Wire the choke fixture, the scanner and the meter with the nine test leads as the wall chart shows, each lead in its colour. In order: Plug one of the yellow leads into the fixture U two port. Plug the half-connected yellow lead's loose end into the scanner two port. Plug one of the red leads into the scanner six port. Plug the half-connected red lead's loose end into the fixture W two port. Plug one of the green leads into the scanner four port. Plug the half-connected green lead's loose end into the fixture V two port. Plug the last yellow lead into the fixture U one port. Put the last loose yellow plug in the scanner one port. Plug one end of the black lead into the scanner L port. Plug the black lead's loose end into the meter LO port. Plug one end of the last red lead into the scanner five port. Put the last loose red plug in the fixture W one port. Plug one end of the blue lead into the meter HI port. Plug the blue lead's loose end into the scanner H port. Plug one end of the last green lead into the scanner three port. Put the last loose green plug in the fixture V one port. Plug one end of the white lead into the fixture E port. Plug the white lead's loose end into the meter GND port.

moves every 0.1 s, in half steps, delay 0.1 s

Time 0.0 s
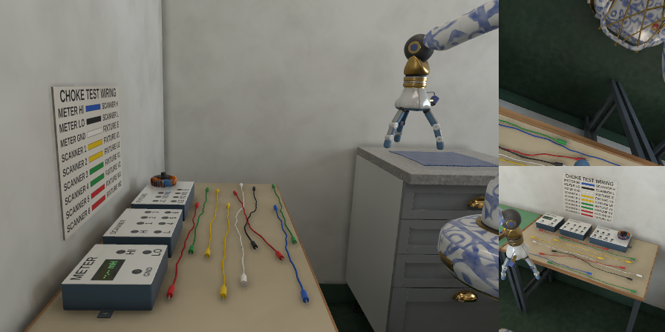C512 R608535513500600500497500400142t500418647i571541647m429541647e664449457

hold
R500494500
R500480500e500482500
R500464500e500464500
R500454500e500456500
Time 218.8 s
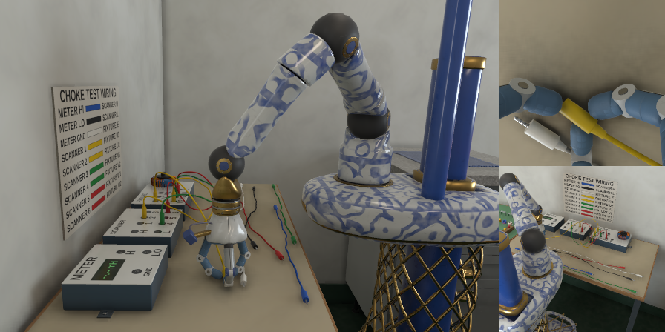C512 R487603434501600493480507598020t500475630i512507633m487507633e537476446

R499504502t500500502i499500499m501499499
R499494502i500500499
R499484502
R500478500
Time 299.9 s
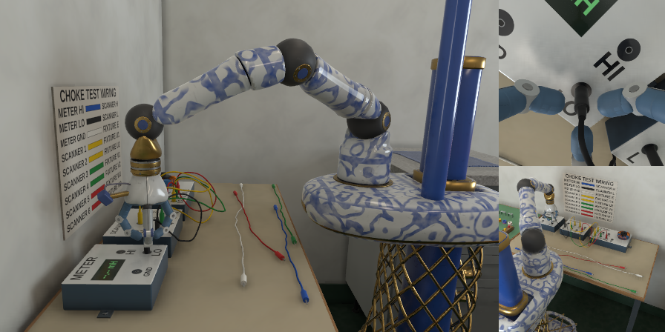C512 R445581437500600500471500596034t500474633i521513632m479512632e520486455

R507412490
R515398479
R523394467
R531396455i501500501
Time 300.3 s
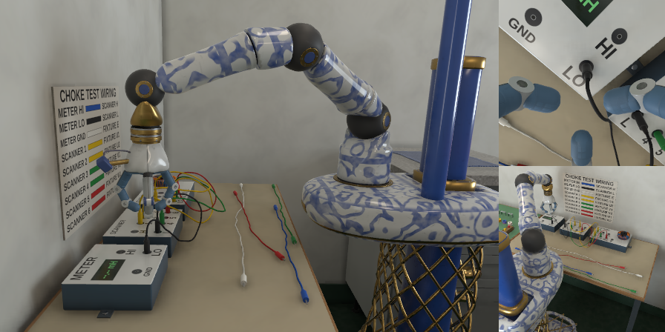C512 R447561434499600500471500596037t500473633i523514632m477513633e525476456

R543406450
R557422453
R580464480e567450491
R596504510501496498500e583438499
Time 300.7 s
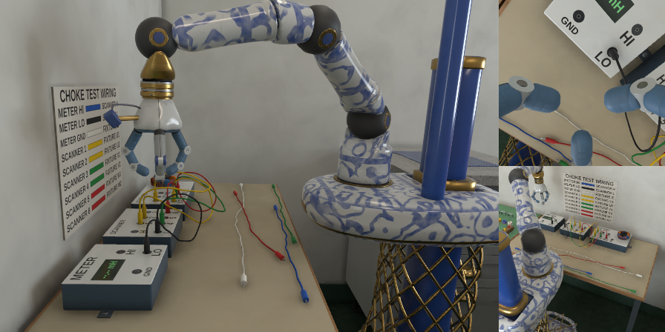C512 R458542424499600500471500596038t500473633i523514633m477513633e537467454

R600528537
R595542557501496498500
R589544567501494498500
R587544571501494498500
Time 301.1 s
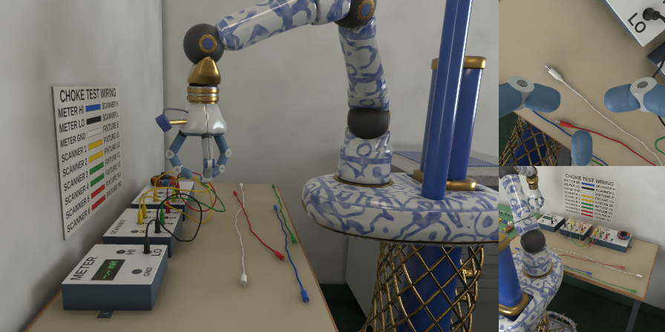C512 R479549433499600500468500595038t500473633i524514633m477513633e553453461

R587542571503494499500
R585542572503494499500
R585542572503494499500
R585546572501494498500
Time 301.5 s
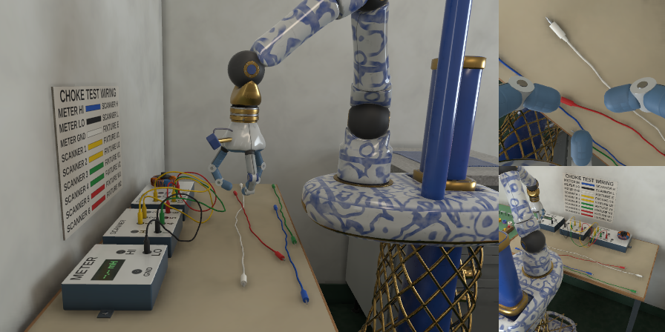C512 R498558448499600500464499593038t500473633i524514633m477513633e561444472

R578556564501494498500
R570570557503494499500
R552584544503496499500
R535590529501496498500
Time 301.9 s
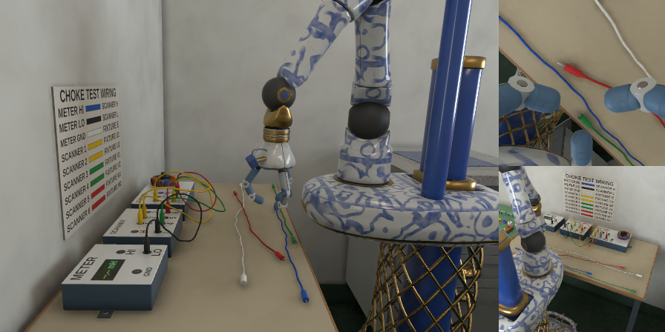C512 R515572462499600501460499592038t500473633i524514633m477513633e560444474

R517584515
R505568507
R501544503500500500500
R500524500
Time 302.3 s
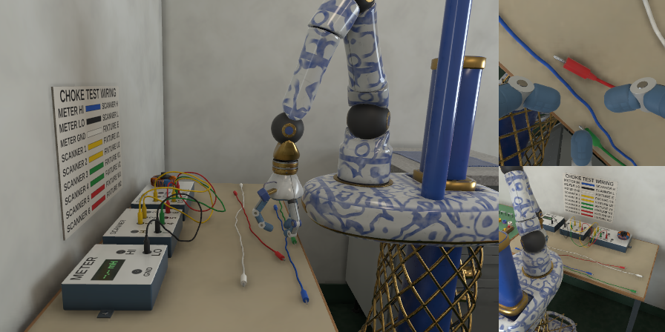C512 R518589465500600502459498591038t500473633i524514633m477513633e548451467

R501510498
R498502499
hold
hold
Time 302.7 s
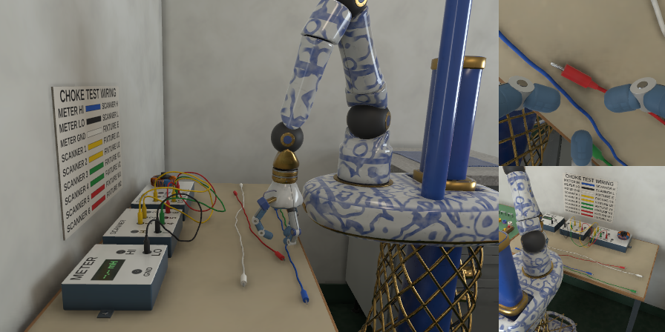C512 R518591465500600502459498591038t500473633i524514633m477513633e546452467

R500500500
R500504500
R499508497
R497508496500502500500
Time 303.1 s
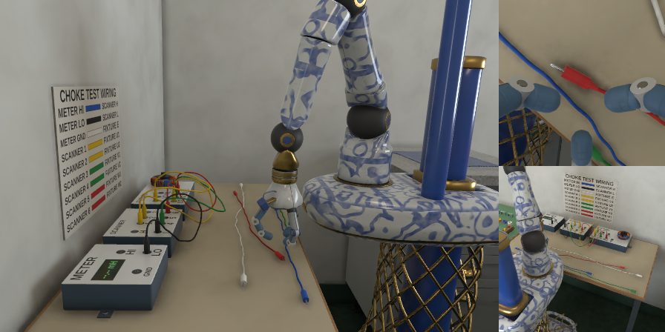C512 R518592464500600501459499591038t500473633i524514633m477513633e545452467

R499508497
R499508497
R499508497499502502500
R499510497
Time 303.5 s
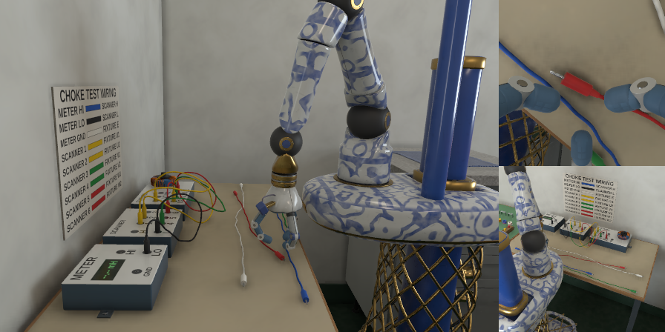C512 R518594464499600501460498592038t500473633i524514633m477513633e544454466

R499508497
R497508496500500500500
R499508497
R499508497500502500500
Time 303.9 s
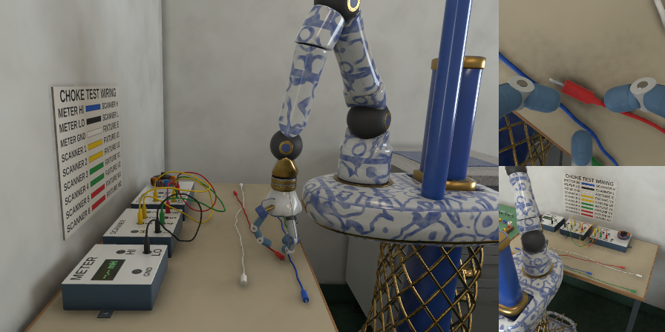C512 R517596463499600501461498592038t500473633i524514633m477513633e542455465

R499510497
R498510499
R500510500
R500510500
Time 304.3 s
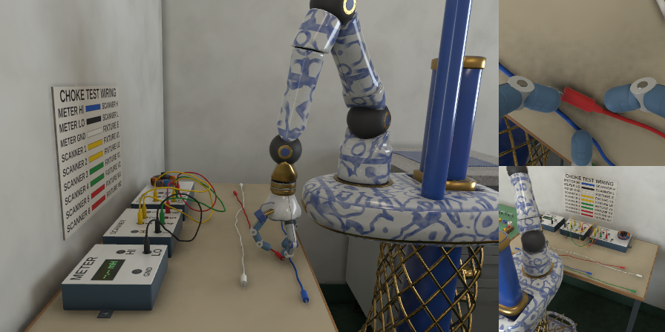C512 R517599463499600501462498592038t500473633i524514633m477513633e539457465

R500510500
R500510500
R500510500
R499510502
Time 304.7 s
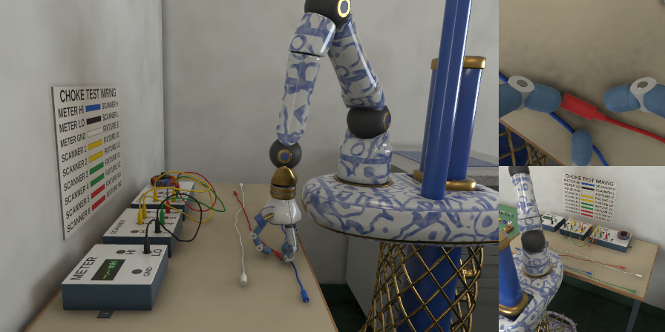C512 R517601463499600501462498592038t500473632i524514633m477513633e536459465

R499510502
R500498500t500500501
R499496502
hold
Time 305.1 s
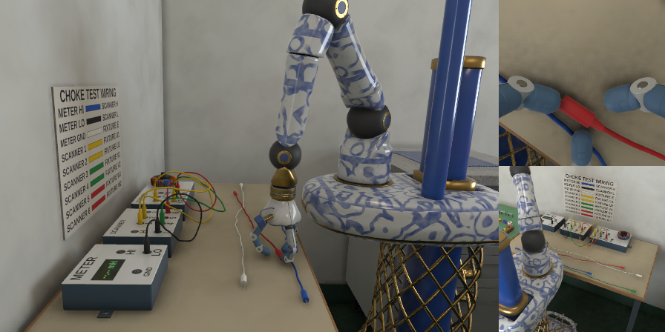C512 R517601463499600501462499592038t500473632i524514633m477513633e536459465

hold
hold
hold
R502504501496502498500i499499500m501500500
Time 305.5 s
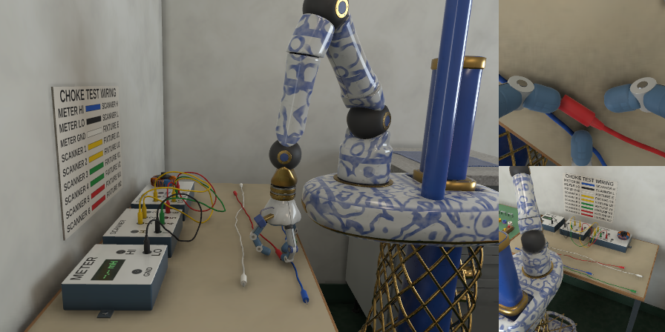C512 R517601463499600501462499592038t500473632i524514633m477513633e536459465

R503506499495504497500t500504500i495497499m504498500
R502506501495506497500i495497500
R502506501496506498500m504497500
R501506503495506497500t500503501i496497500m504497500
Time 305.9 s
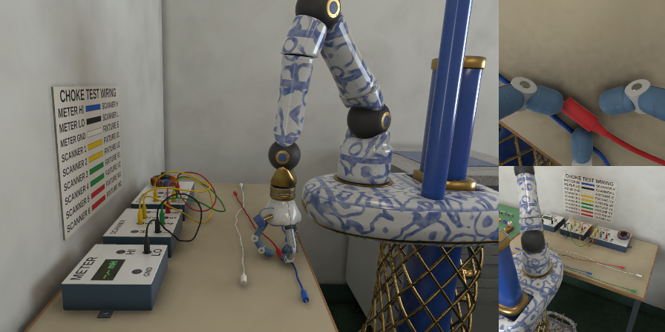C512 R518602462501600497465503594030t500476631i519511633m480511633e532459470

R500508504493506496500i496497500m504498500
Rt500497502i495497500m504498500
Ri495498500m504498500
Rt500497502i495498500m504498500
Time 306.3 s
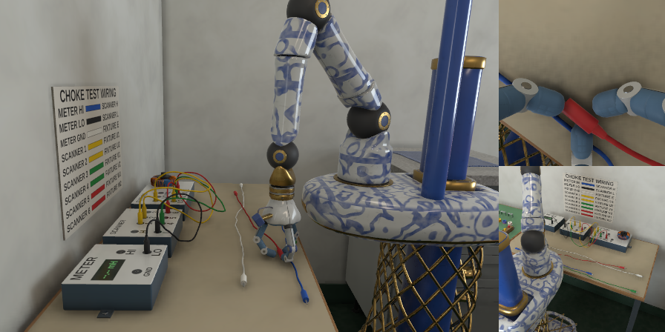C512 R518602462502600494468507594023t500476630i514508633m485509633e528459475

Ri495497500m504498500
Ri496497500m504497500
Rt500500502i499499499m501500499
R498494499t500501502m501500499
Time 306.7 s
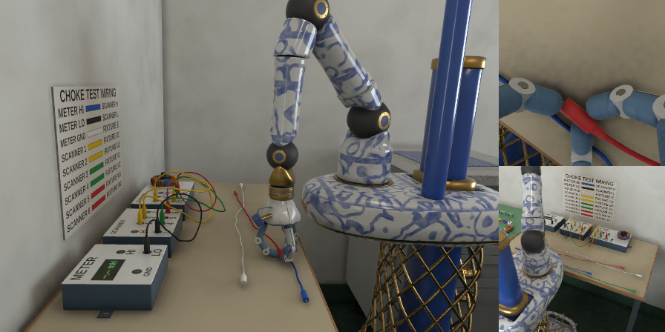C512 R518602462503600494468507594019t500475630i511506634m487507633e528459475

R498484499
R500478500
R502478501
R500486500
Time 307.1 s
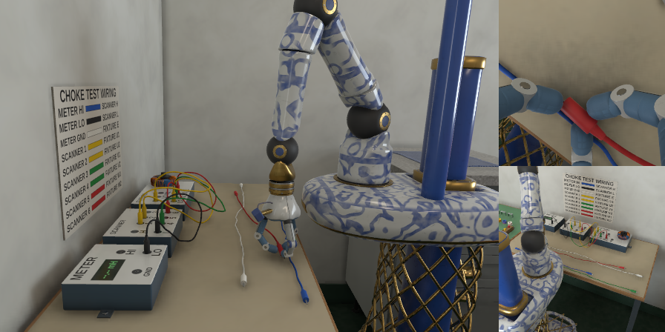C512 R518598462502600494468507594019t500475632i512506633m487508633e533456473

hold
hold
hold
hold
R500496500t500505498i493496496m507496496
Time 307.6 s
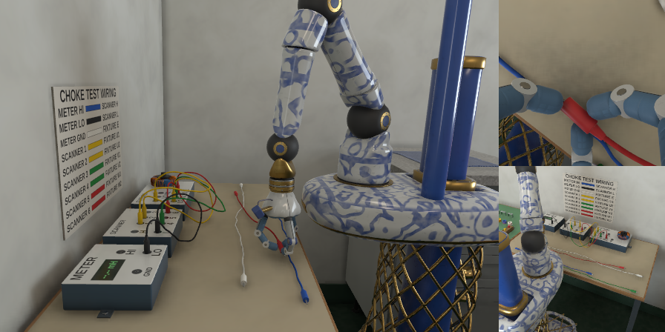C512 R518598462502600494468506594019t500475632i512506633m487508633e534455473

R500492500t500511494i485492488m515491488
R502490501t500517489i478488479m522487480
R502492501t500517489i478488478m522488479
R500492500t500517491i481490485m519490485
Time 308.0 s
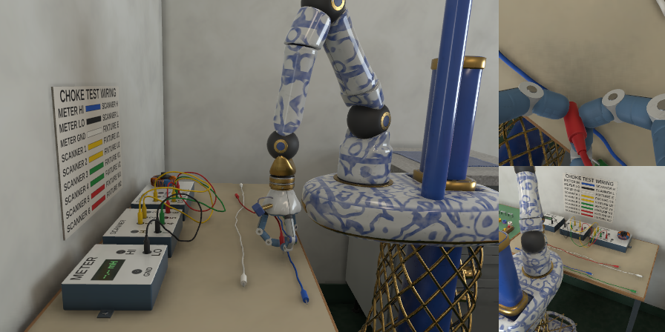C512 R518596462502600494468506594006t500481630i506503628m493504628e537454473

R500490500t500517491i480489483
R500490500
R500492500t500516489i480488479m519489482
Rt500513491i483490483m515491487
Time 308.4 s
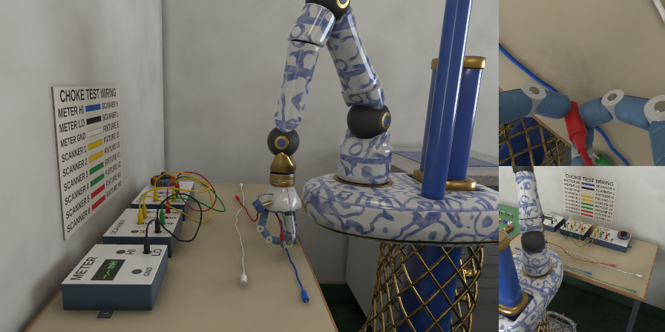C512 R518594462502600494468506594005t500482631i505503630m493504630e539453473

R500498500t500511493i486491486m513492490
Ri486491485
hold
hold
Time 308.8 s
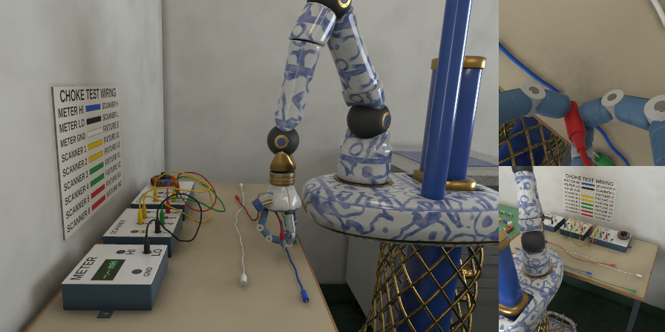C512 R518594462502600494468506594005t500481632i505503630m493504630e539452472

R499490506t500510493i486491486m511493492
R497480514t500508494i488492487m509495494
R492462525t500507496i489493489m507496496
R486446536500502500500t500506496i490493490m506497497
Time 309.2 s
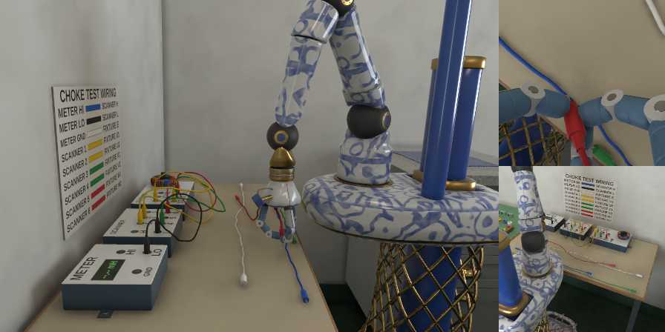C512 R517589465502600494468506594006t500481632i505503630m493504630e543449475

R484430546503508499500
R482420554506512496500t500508495i490493489
R477418555507516495500i489493488m507496497
R469420554509518496500i488493487
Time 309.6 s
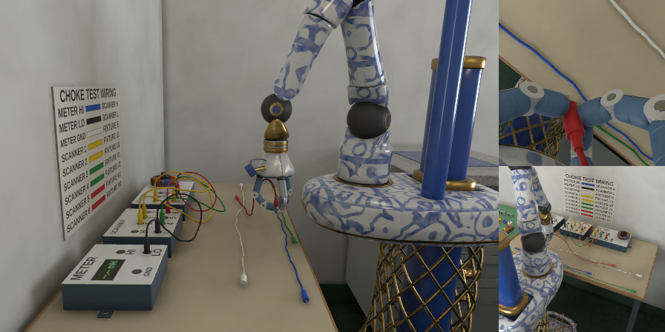C512 R513572477503600496475505597006t500480632i505502630m493504631e556441485

R454426551511520496500m510495492
R439434545513524497500i491495493
R421450536514524498500
R408464527514524498500m509495493
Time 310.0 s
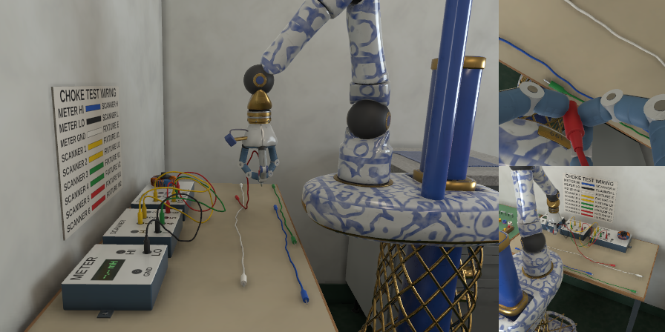C512 R500557487505600503492498600006t500480632i505502630m493504630e558440488

R399480518514526498500t500507496
R396492510513526500500
R396496506513524500500
R396498506513524502500
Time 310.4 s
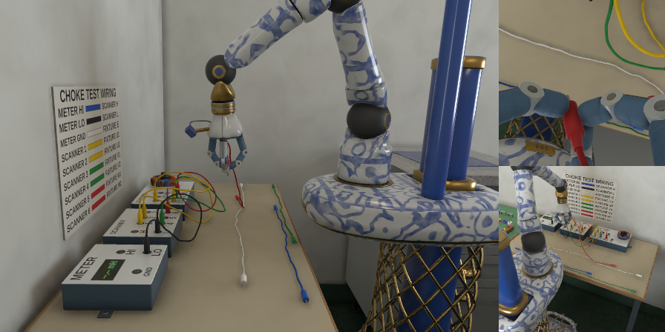C512 R478554490509599511511488599006t500480632i505502630m493504630e542449476

R394504505512524504500i491496493
R397510504512522504500
R402524504512520504500
R409542503509518504500
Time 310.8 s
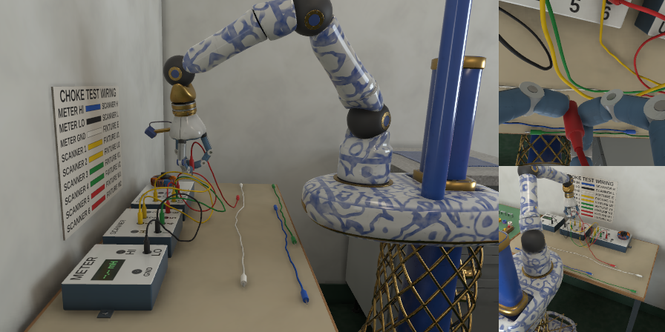C512 R456557491511598518527479594006t500480632i505502630m493504630e525465470

R428568502509516504500
R453586503507514504500
R475586501504510504500
R491572500t500510495i489494493m511494493
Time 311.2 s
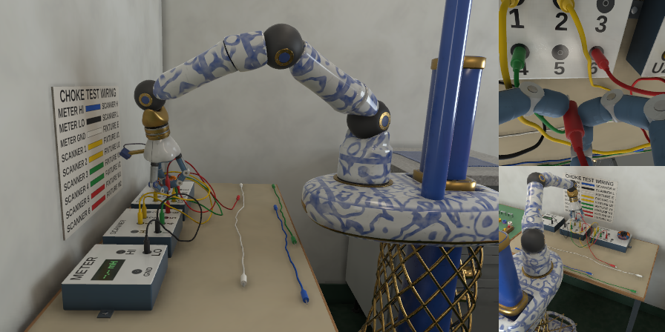C512 R445574492512597522537475589006t500480632i505502630m493504630e512482468

R500552500
R500532500
hold
R500504500t500508496i492496495m509495495
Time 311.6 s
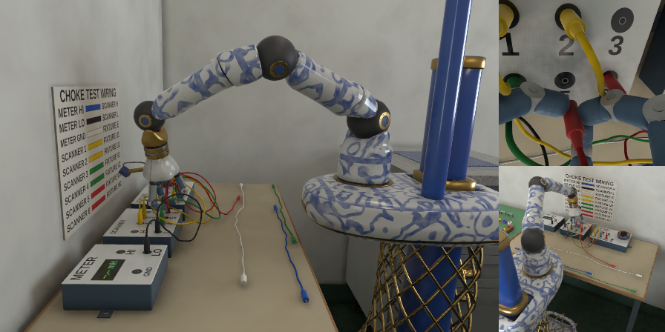C512 R444582492511597522538475589006t500481633i505502631m493504631e511485468

hold
Rm509495494
Rt500509495i491495494
hold
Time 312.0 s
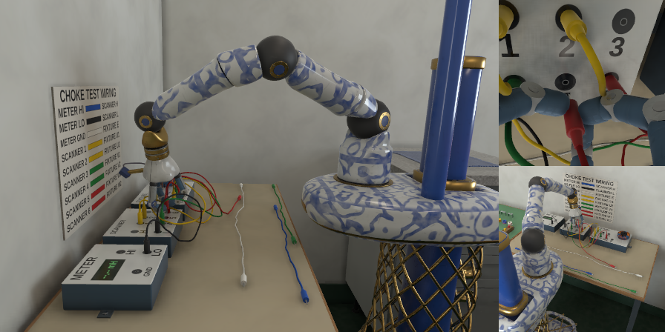C512 R444582492511597522538475589006t500481633i505503632m494504632e511485468

R498502499
R496506498
R496506498
R496506500
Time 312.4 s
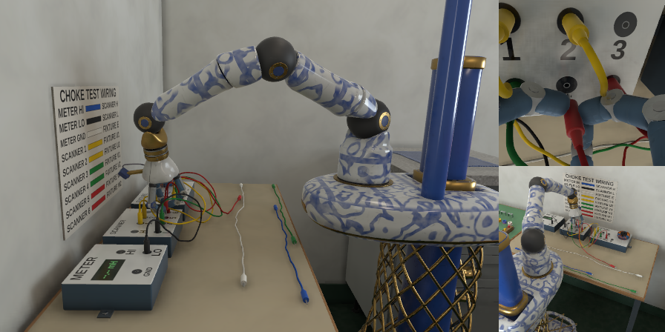C512 R444583492511597522538475589006t500481633i505503632m493504632e510486468

R496506500
R497508501
R498508499
R500508500
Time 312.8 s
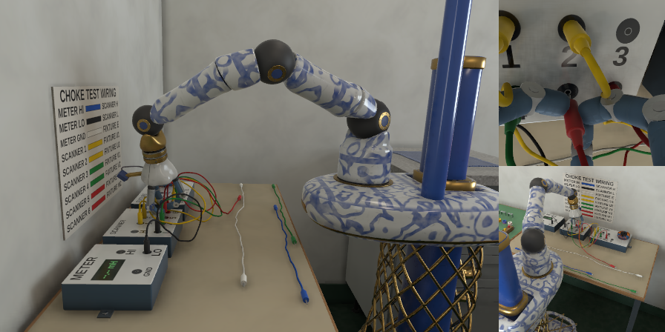C512 R443585492511597522538475589006t500481633i505503632m493504632e509487468

R500508500
R500508500
R500508500t500509495
R500510500t500510494i489494492m511494492
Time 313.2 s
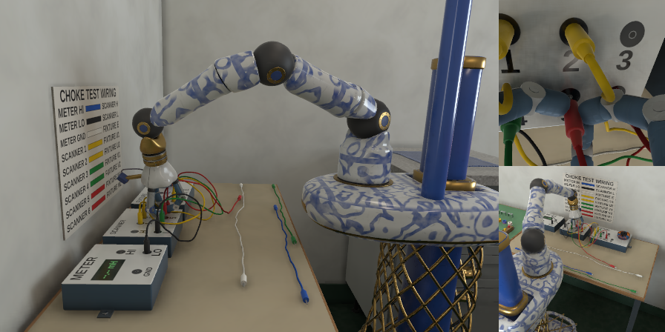C512 R443586492511597522538475589006t500481633i505503632m493504632e509488468

R500512500t500511494i488493491m512493491
R500512500t500511493i487493490m513492490
R500514500
R500500500
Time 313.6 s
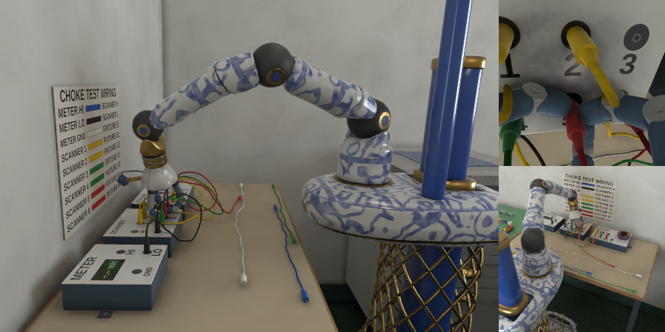C512 R443588492511597522538476589005t500482632i505503632m494505632e509489468

Rt500510494
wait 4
Ri487492490
Rt500508495i492495493m508494493
Rt500502498i503501498m498500498
Rt500498500i512506501m490505500
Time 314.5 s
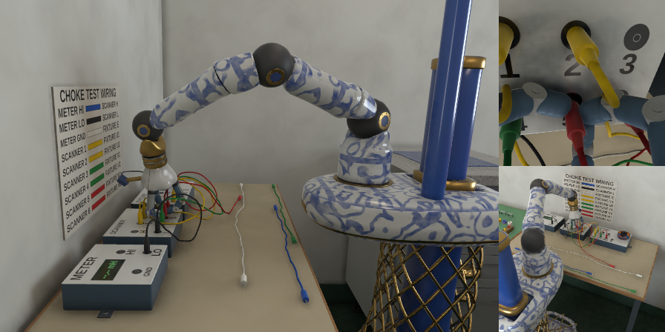C512 R443587492511597522538475589005t500482633i505503632m493505632e509489468

Rt500497500i514507501m488506501
Ri513507502m488505501
Rt500498500i510505501m494503501
Rm499500500
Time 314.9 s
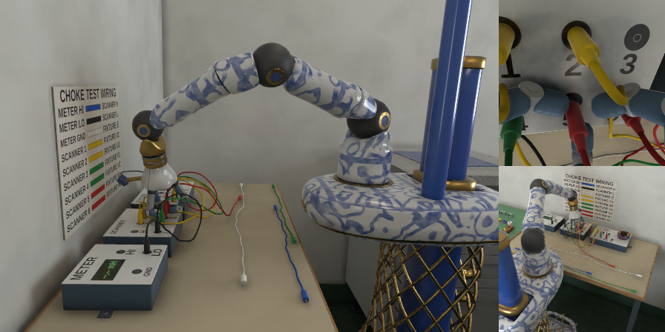C512 R443587492511597522538475589025t500479633i518510633m482510633e509489468

Ri504502500
hold
Ri500501500
R501498498494500504500i499500500
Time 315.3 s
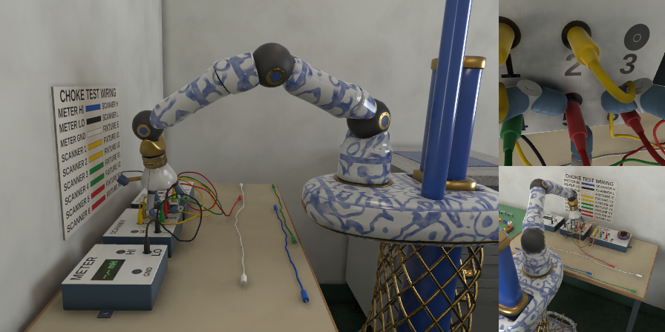C512 R443587492511597522538475589029t500479633i522512632m482510633e509489468

R503494495486500506500i498499500
R504488496482502509500
R502482496479502510500t500501500i497498500
R501478498479500510500
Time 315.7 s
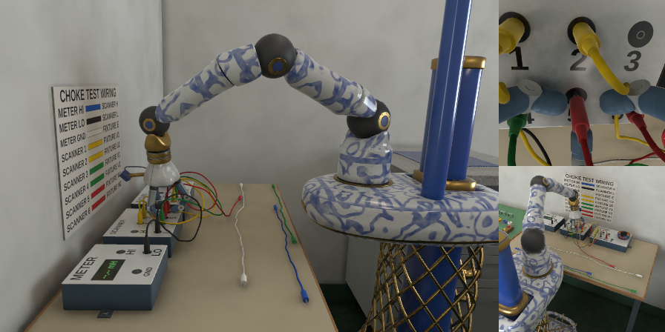C512 R443585490504599510540489591027t500479633i520512632m482510633e511481472

R502480501480500508500t500502500m502499500
R502488501488500505500t500504500i496497500m504498500
R500496500495500502500t500504500m505498500
Rt500504500i496497500m505498500
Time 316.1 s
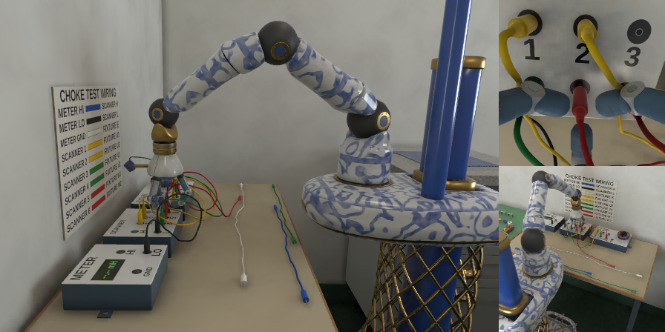C512 R443582490500600500540500592019t500483632i516509632m485509633e512476476

Rt500504500i496497500m504497500
Rt500504500i496498500m504497500
Rt500504500i496498500m504497500
Rt500504500i496498500m505497500
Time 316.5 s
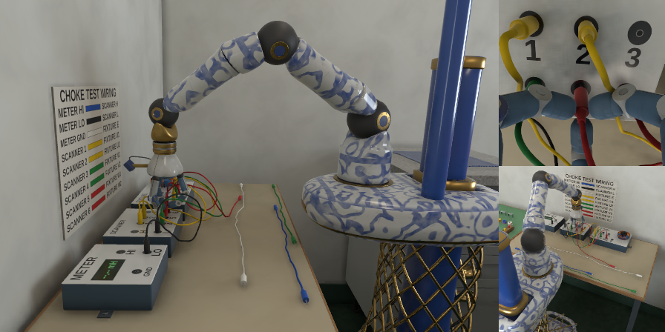C512 R443582490500600500540500592009t500487633i511507633m490506633e512476476

Rt500499500i496497500m501500500
Rt500504498i495497497m506497496
R500502500i495497496
R500506500i495497496
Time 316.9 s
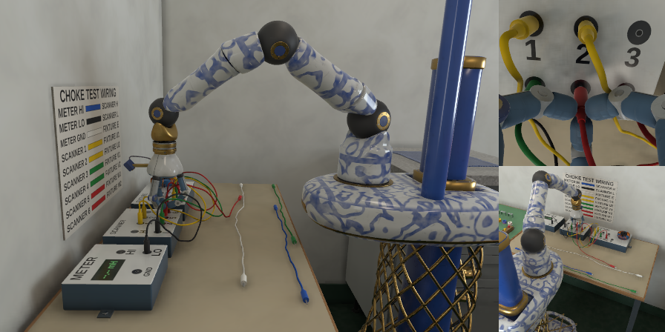C512 R443582490500600500540500592007t500488633i510506633m491505633e512476476

R500510500m506497496
R500512500t500504498
R500516500
R500518500
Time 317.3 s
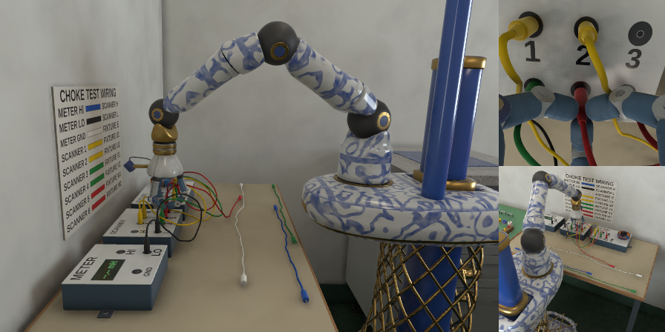C512 R443583490500600500540500592007t500488632i510506632m491505632e511477476

R502520501t500505497i494496496m507496496
R502522501i493496496
R502518501t500506497i492495495m508495495
R502518501
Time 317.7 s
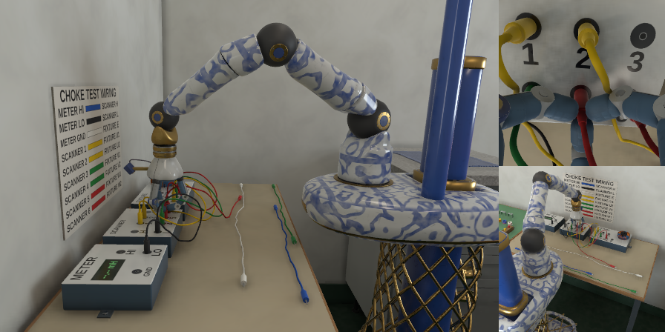C512 R443584490499600500540500592007t500488632i510506632m491505632e511477476

Rt500507497i491495495m510494495
Rt500508496i490494494m510494494
R502518501
Ri489494493m511493493
R502516501t500504498i494496496m506496496
R502514501t500494500i504502499m495503499
R502512501t500486502i512507501m487508501
R502508501t500484503i514508502m485509502
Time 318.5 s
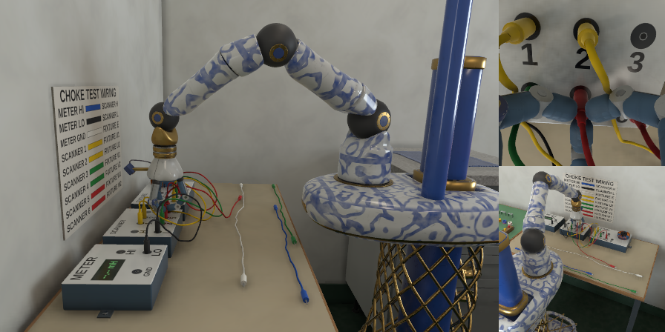C512 R443585490500600500540500592015t500483632i513507630m488507631e511478476

R500498500t500489501i513508502m488507502
R500494500t500496500i509506502m494503501
R500488500t500500499i506504501m498501500
R500478500
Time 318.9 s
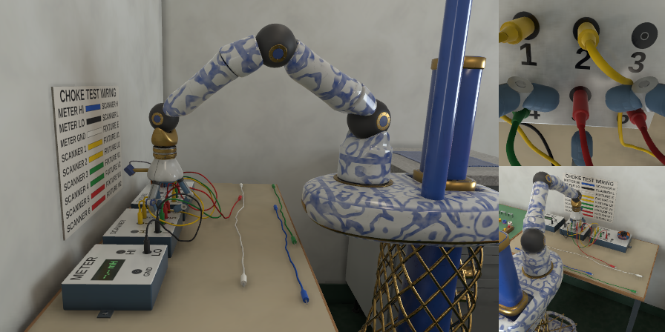C512 R443584490500600500540500592041t500472633i526515633m476514633e511477476

R500456500i502501500
R500436500i498499500
R504414500i496498500
R506398501500498500500i496497500
